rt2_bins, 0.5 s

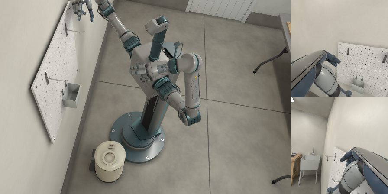R 388 -208 1454, 22 70 -68, 82 24 51, 51, tips 15 -1 122, 15 95 121, 7 36 87, -9 32 78, -18 32 71. L 320 214 1491, 18 -69 -70, -98 -5 -20, 81, tips 15 1 122, 23 -95 121, 6 -96 123, -9 -32 78, -19 -32 71. Camera 819 780 2377, -40 -40 -83, -83 54 14

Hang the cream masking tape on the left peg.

0 124 147 115 127 129 138 164 128 133 127 128 121 129 127 127 127 128 127 128 128 128 128 135 129 80 163 96 83 127 128 117 128 128 142 129 128 140 128 128 128 128 128 128 128
